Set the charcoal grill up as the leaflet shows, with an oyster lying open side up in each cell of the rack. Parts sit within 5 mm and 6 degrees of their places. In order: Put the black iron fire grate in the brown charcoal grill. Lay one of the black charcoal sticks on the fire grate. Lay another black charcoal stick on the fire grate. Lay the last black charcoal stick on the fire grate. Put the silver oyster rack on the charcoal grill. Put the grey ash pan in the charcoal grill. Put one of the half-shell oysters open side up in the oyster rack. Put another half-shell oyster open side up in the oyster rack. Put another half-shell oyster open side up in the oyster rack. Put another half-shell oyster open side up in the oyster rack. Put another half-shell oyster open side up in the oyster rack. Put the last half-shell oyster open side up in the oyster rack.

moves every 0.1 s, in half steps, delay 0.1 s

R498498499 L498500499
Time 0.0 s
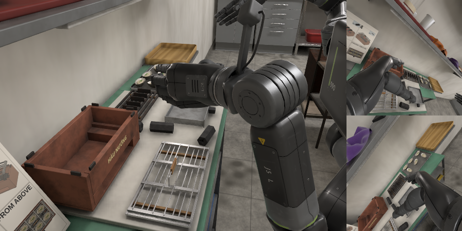C529 R546547518426541446461538584096t515488623i521606624m504606625r487607622l472604602e661547544 L507550382506523597600492495096t515512623i521394624m504394625r487393622l472396602e557611327

R498498496
R496498491496498500500
R493500481487494502500
R488498469477492502500
R484496453468488502500
R483494440460484504500
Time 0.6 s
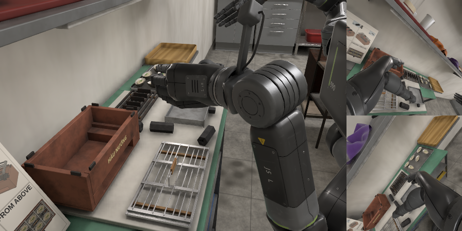C529 R545546514427536441458544579096t515488623i521606624m504606625r487607622l472604602e660547545 L507550382506523597600492495096t515512623i521394624m504394625r487393622l472396602e557611327

R481488432451482503500
R481480425441480501500
R482472418433478498500
R483462417427476497500
R485454418419476495500
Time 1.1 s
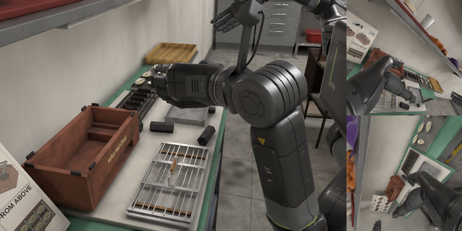C529 R541542497438504422448572546096t515488623i521606624m504606625r487607622l472604602e652551548 L507550382506523597600492495096t515512623i521394624m504394625r487393622l472396602e557611327

R483444424412478490500
R482438430407478483500
R478434440404478476500
R473436453401480470500
R464440464399482461500e428518510
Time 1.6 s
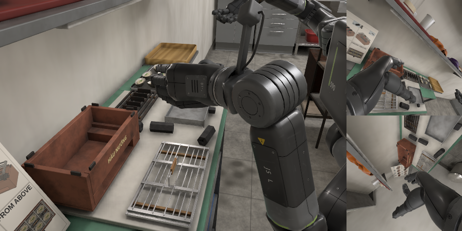C529 R538526479449452429455585474096t515488623i521606624m504606625r487607622l472604602e638556552 L507550382506523597600492495096t515512623i521394624m504394625r487393622l472396602e557611327

R456450473404482455500e427512504 Le503498499
R446464476406484447500e425504503
R438480478410486440500e426506499
R432498477416488434500e423500492
R430518473421488430500
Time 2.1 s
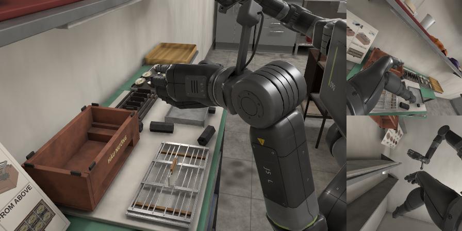C529 R525515474430434472492547412096t515488623i521606624m504606625r487607622l472604602e620558553 L507550382506523597600492496096t515512623i521394624m504394625r487393622l472396602e557611327

R431536467429490425500 L501498498
R435556460438492422500e433496487
R444566454447494422500e435492483
R455582447453494419500e437492480
R468582445461496422500e443486479
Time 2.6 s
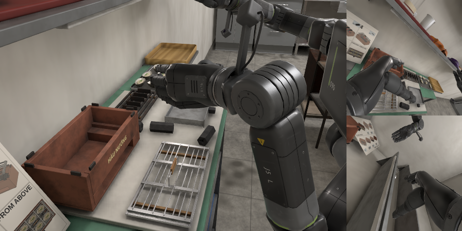C529 R507527466402480493510487401096t515488623i521606624m504606625r487607622l472604602e603557549 L506550382506523597600492496096t515512623i521394624m504394625r487393622l472396602e557611327

R481584443468498426500e447486479
R492584444475500430500e452486479
R502580447481500436500e455486477
R511572452486498442500e462488479
R515562460491500450500e468488483
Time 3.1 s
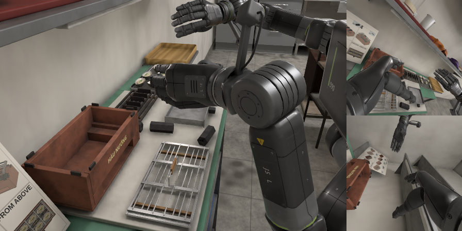C529 R503550453408539490493460409096t515488623i521606624m504606625r487607622l472604602e590554544 L506550382506523597600492495096t515512623i521394624m504394625r487393622l472396602e557611326

R518552467496500457500
R519542474498500466500
R516528482497500475500
R512520488498500485500
R506508494500500493500
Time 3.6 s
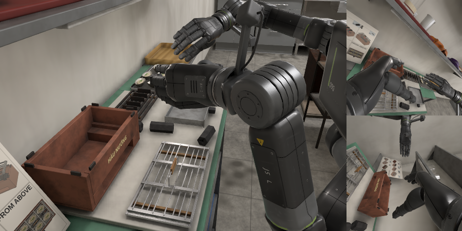C529 R507564445427567487479460411096t515488623i521606624m504606625r487607622l472604602e584552540 L506550382506523597600492495096t515512623i521394624m504394625r487393622l472396602e557611326

hold
hold
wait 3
R504496500
hold
hold
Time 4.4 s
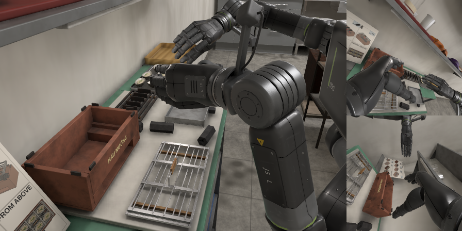C529 R507566444429570487478461411096t515488623i521606624m504606625r487607622l472604602e583552540 L506550382506523597600492495096t515512623i521394624m504394625r487393622l472396602e557611326

hold
B501501501
B508505506
B521512514
R495500497 B534520523
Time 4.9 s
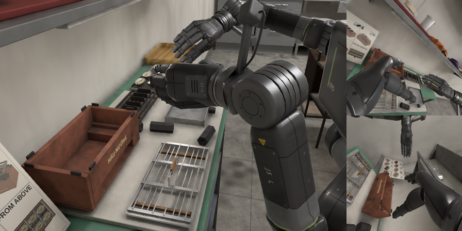C529 R507565442429569486479461410096t515488623i521606624m504606625r487607622l472604602e581552539 L506550380505523597600493497096t515512623i521394624m504394625r487393622l472396602e556611326

B540524527
B537522525
B527515518
hold
hold
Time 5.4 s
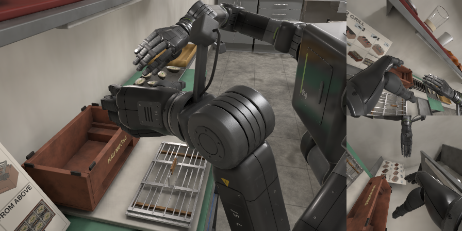C529 R483566423431570481486462409096t515488623i521606624m504606625r487607622l472604602e553552527 L487551361498522597600491504096t515512623i521394624m504394625r487393622l472396602e545611312

hold
hold
hold
hold
hold
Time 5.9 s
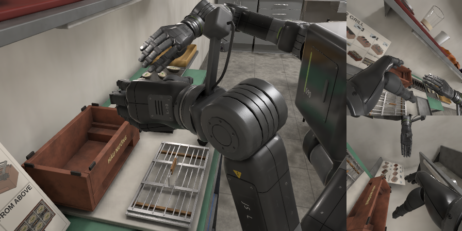C529 R486565425431569481486461409096t515488623i521606624m504606625r487607622l472604602e553552527 L490550363498523597600492504096t515512623i521394624m504394625r487393622l472396602e545611312

hold
hold
hold
Rr500498500
Ri501500500m501500500r500475500l501490505
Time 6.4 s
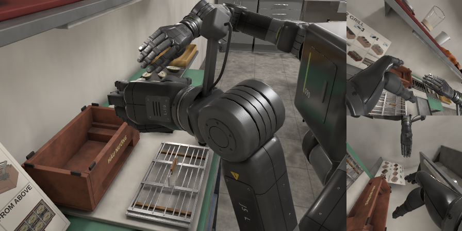C529 R486565425431569481486461409096t515488623i521606624m504606625r487607622l472604602e552552527 L490550363498523597600492504096t515512623i521394624m504394625r487393622l472396602e545611312

Ri502500500m502500500r501445484l504460505
Ri502500500r502441459l507438484
Rr502462446l506448457
Rr502487462l503475456
Rl500497476
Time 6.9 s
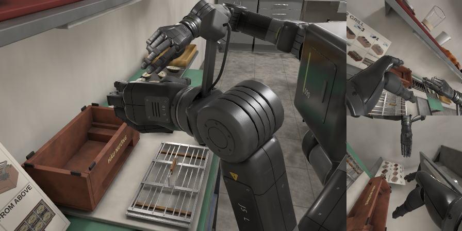C529 R486565425431570481486461409096t515488623i523606624m506606625r489540575l479538577e552552527 L490550363498523597600492504096t515512623i521394624m504394625r487393622l472396602e545611312

Rr500500496l500500493
R500502504t500503501i501494501m500497500l500501495
R495512523502500497500t500509501i501488501m500491500
R488524546506500494500t500511501i500486501m500488500
R479538572508502491500t500512500i500488500m500488500
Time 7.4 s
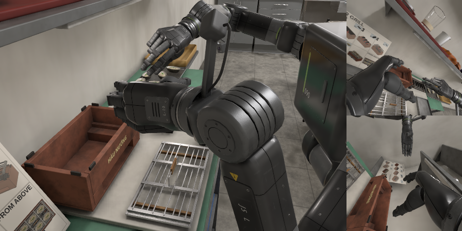C529 R485567428432571481486462409090t515494624i524596626m506600625r490540566l478539560e553552528 L490550363498523597600492504096t515512623i521394624m504394625r487393622l472396602e545611312

R473548589510502487500t500511500i500496500m500488500l501500500
R470554599511500486500t500506500i500496500m500495500 L502498501
R471556600511500486500t500505500m500495500
R471556600511500486500t500505500m500499500r500500499
R471556600511502486500t500511500i500496500m500496500r500500497l500500498
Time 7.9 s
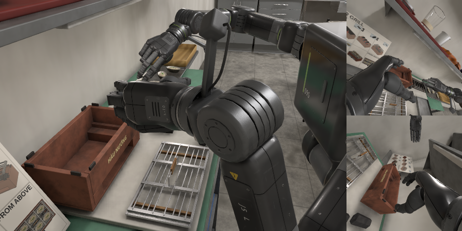C529 R478580450440579488481472406066t515506624i524587626m506588625r490540566l479539560e562555534 L490550363498523597600492504096t515512623i521394624m504394625r487393622l472396602e545611312

R470554599513502487500t500503500i500499500m500499500r500500499l500500499
R470556599513500487500t500497500r500500501l500500501e507512504
R470556599513500487500l500500501e502510501
R470554599511502486500i500501500e497510498
R470554599513502487500
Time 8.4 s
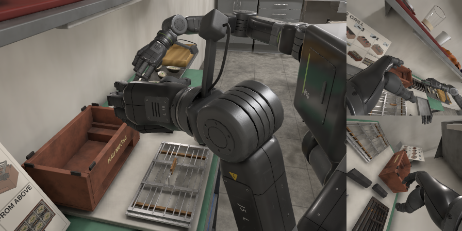C529 R471595475449586497478484404063t515508624i524586626m506586625r490540566l478539560e566560536 L490550363498523597600492504096t515512623i521394624m504394625r487393622l472396602e545611312

R470558599513502487500
R471558597513500487500
R470556594511500486500
R471560588510502487500
R475564574509502489500e470514479
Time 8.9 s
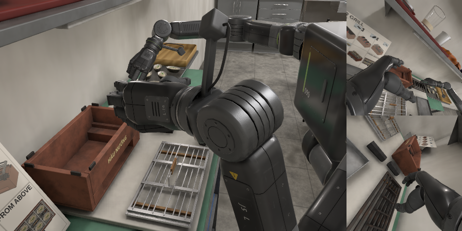C529 R463610500460592505477495403064t515508624i524586626m506586625r490540566l478539559e562564534 L490550363498523597600492504096t515512623i521394624m504394625r487393622l472396602e545611312

R484558544
R493542519506500499500
R500524504
hold
hold
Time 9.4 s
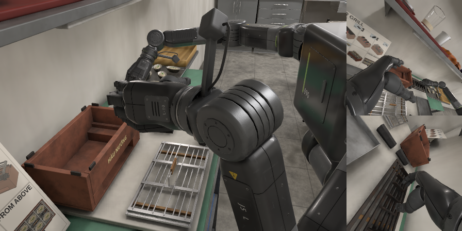C529 R460621508463593509476500403064t515507624i524586626m506586625r490540566l478539559e557567530 L490550363498523597600492504096t515512623i521394624m504394625r487393622l472396602e545611312

hold
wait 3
R502496497
R500496496
hold
hold
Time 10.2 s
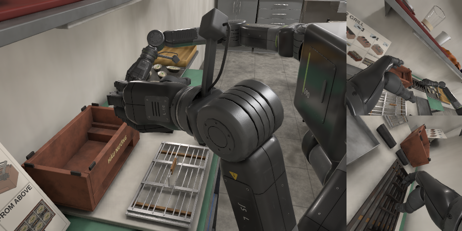C529 R460621508463593509476500403064t515507624i524586626m506586625r490540566l478539559e556567530 L490550363498523597600492504096t515512623i521394624m504394625r487393622l472396602e545611312

hold
R499514497
R498528496498500499500
R499536497
R500526500
R503514499
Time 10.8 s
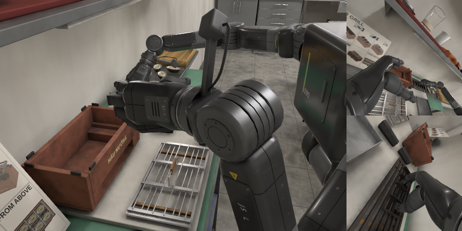C529 R459627508464593509476500403064t515507624i524586626m506586625r490540566l478539559e555570529 L490550363498523597600492504096t515512623i521394624m504394625r487393622l472396602e545611312

hold
hold
Rt500503500i500498500m501497500
Rt500505500i500496500m501495500
Rt500505500m500495500
Rt500505500i500495500m500495500
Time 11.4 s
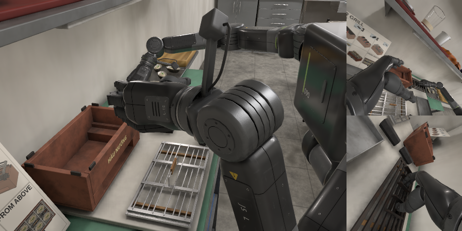C529 R459628507464593508476499403060t515510624i523585626m507584625r490540566l478539559e555571529 L490550363498523597600492504096t515512623i521394624m504394625r487393622l472396602e545611312

Rt500504500i500495500m500495500
Rt500504500m500495500
Rt500504500i500495500m500495500
Rt500499500i501495500m500495500
Ri501495500m500500499
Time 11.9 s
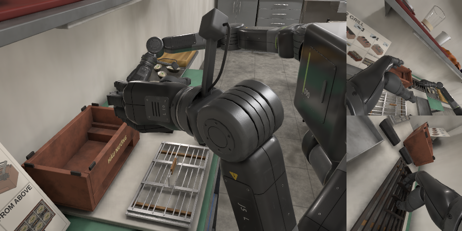C529 R459628507464593508476499403048t515515624i523580626m506577626r490540566l478539559e555571529 L490550363498523597600492504096t515512623i521394624m504394625r487393622l472396602e545611312

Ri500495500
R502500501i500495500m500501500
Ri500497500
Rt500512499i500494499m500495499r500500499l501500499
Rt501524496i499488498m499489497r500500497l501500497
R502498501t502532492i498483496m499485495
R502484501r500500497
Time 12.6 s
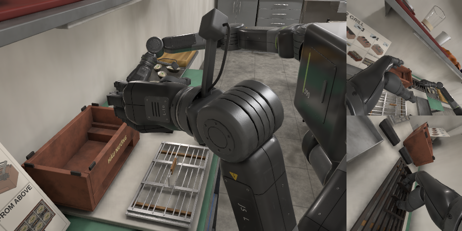C529 R459627507464593508476499403044t515516624i524575626m506575625r490540564l479539558e555571529 L490550363498523597600492504096t515512623i521394624m504394625r487393622l472396602e545611312

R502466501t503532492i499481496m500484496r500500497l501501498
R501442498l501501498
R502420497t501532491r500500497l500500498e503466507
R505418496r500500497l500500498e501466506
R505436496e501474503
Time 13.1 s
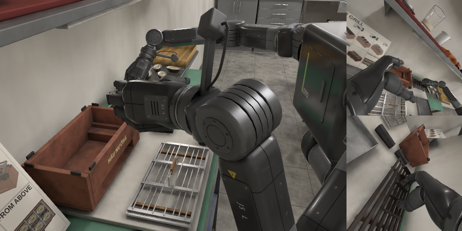C529 R459618508464593509476500403042t517517625i525575626m507572625r490540560l479540554e556567530 L490550364498523597600492504096t515512623i521394624m504394625r487393622l472396602e545611312

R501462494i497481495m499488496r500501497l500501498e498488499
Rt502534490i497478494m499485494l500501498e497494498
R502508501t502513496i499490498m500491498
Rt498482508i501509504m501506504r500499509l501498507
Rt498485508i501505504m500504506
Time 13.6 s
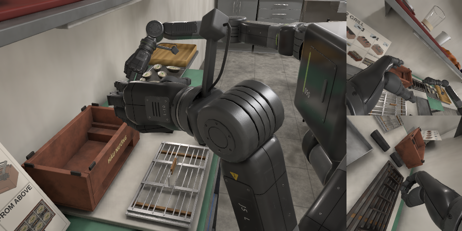C529 R459612508464593509476500403000t517548617i523556622m506556620r490541557l478541552e556564530 L490550363498523597600492504096t515512623i521394624m504394625r487393622l472396602e545611312

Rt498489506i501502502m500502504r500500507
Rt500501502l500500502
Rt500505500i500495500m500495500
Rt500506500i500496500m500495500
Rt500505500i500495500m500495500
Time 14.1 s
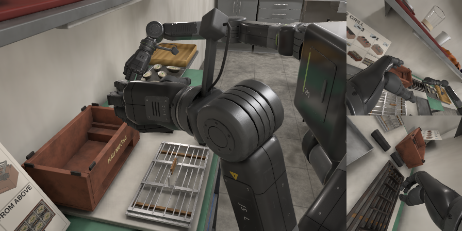C529 R459613508464593509476500403006t515537624i524558625m506558626r490540566l479539559e556564530 L490550363498523597600492504096t515512623i521394624m504394625r487393622l472396602e545611312

Rt500501500i500498500m500499500
R501500498t500491500i500507500m500508500
R503504499500498500500t500484500i500514500m500514500
R503508499t500481500i500516500m500518500
R504508500500498500500t500481500i500518500m500518500
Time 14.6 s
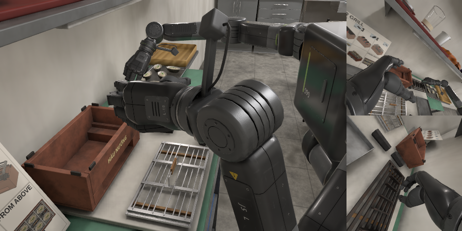C529 R459614508464593508477500403020t515529625i524565625m506565625r490540566l479539559e556564530 L490550363498523597600492504096t515512623i521394624m504394625r487393622l472396602e545611312

R503508499t500481500i500518500m500518500
R504508500502498501500i500514500
R504510500
R506510499500496500500
R504510498m500501500
